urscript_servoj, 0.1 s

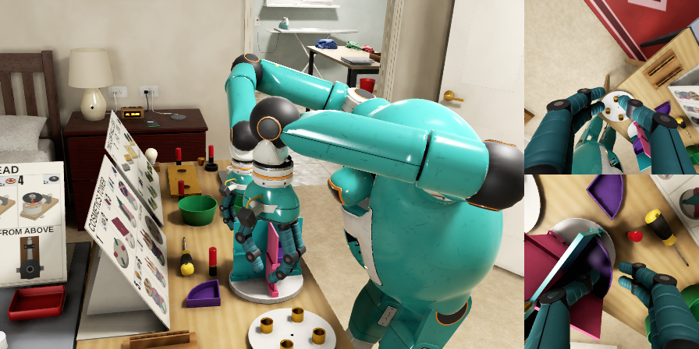R joints 116 48 -97 112 -80 70 -50, 407 -58 941, 3 -1 -100, 70 -71 3, 25, tips 0 -26 146, 12 17 146, -12 17 147. L joints 113 92 -84 96 -70 97 -16, 453 390 1100, 1 -1 -100, 70 -71 1, 18, tips 0 18 146, 12 -17 146, -12 -17 146. Torso joints 462. Base. Camera 628 1048 1524, -22 -90 -37, -97 23 3
servoj([2.0230, 0.8361, -1.6870, 1.9559, -1.3924, 1.2201, -0.8744]) # right
rq_move(203) # right
set_thumb([0.000, -0.026, 0.146]) # right
set_index([0.012, 0.017, 0.146]) # right
set_middle([-0.012, 0.017, 0.147]) # right
servoj([1.9675, 1.5991, -1.4640, 1.6726, -1.2282, 1.6919, -0.2833]) # left
rq_move(219) # left
set_thumb([0.000, 0.018, 0.146]) # left
set_index([0.012, -0.017, 0.146]) # left
set_middle([-0.012, -0.017, 0.146]) # left
set_torso([0.462])
set_base([0.000, 0.000, 0.0000])

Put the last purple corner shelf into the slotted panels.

servoj([2.0844, 0.8708, -1.6271, 1.9424, -1.3005, 1.2983, -0.9130]) # right
rq_move(209) # right
set_thumb([0.000, -0.022, 0.146]) # right
set_index([0.012, 0.019, 0.146]) # right
set_middle([-0.012, 0.018, 0.147]) # right
servoj([1.9673, 1.5987, -1.4640, 1.6719, -1.2282, 1.6919, -0.2841]) # left
rq_move(218) # left
set_thumb([0.000, 0.019, 0.145]) # left
set_base([0.000, 0.000, -0.0001])
